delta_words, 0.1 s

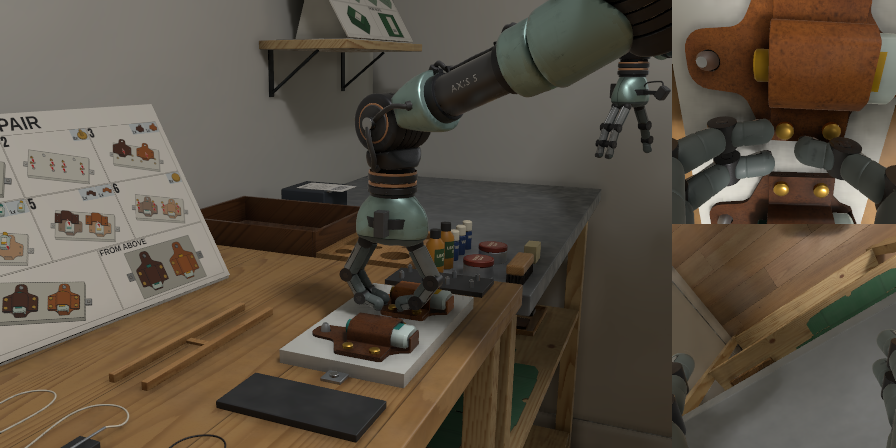R 605 173 1459, 0 100 0, -83 0 -56, 126, tips 0 -75 146, 12 74 147, -12 74 147. L 68 301 837, 0 100 0, 90 0 -44, 12, tips 0 15 130, 12 -15 131, -12 -13 130. Base. Camera 326, 0 22 97, 100 0 0

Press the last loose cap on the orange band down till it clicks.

R right 0 tipaway 0 L left 7 up 8 away 6 tipaway 1 tipleft 3 open 1t500500500i500501500m500500500 B500500500
